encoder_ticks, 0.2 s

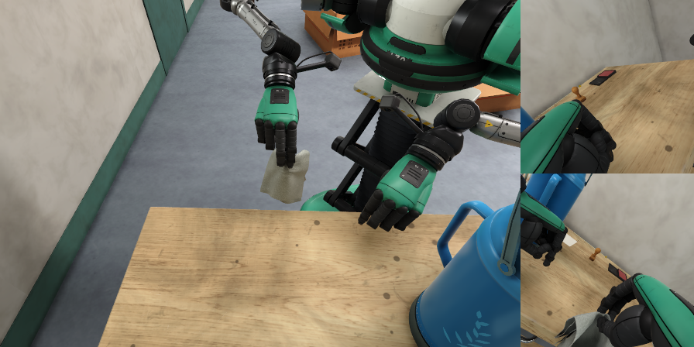R joints 102 49 -95 121 52 -39 49, 497 12 1026, 26 26 -93, 67 64 37, 0, tips 17 42 123, 23 56 125, 6 54 124, -10 43 56, -22 42 51. L joints 57 73 -58 142 26 -73 89, 467 185 979, 34 -17 -93, -92 -25 -29, 0, tips 21 -44 80, 17 -48 125, 6 -44 74, -10 -40 66, -22 -39 60. Torso joints 246. Camera 799 320 1464, -41 -53 -74, -75 65 -5
3210,2601,969,3427,2644,1606,2604,0,17,42,123,23,56,125,6,54,124,-10,43,56,-22,42,51,2693,2878,1391,3661,2343,1217,3064,0,21,-44,80,17,-48,125,6,-44,74,-10,-40,66,-22,-39,60,246

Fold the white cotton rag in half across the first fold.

3222,2608,958,3429,2696,1602,2562,0,17,52,119,22,50,123,6,49,122,-10,43,55,-22,42,51,2694,2877,1391,3660,2344,1217,3064,0,21,-44,80,17,-48,125,7,-44,74,-10,-40,67,-22,-39,60,246
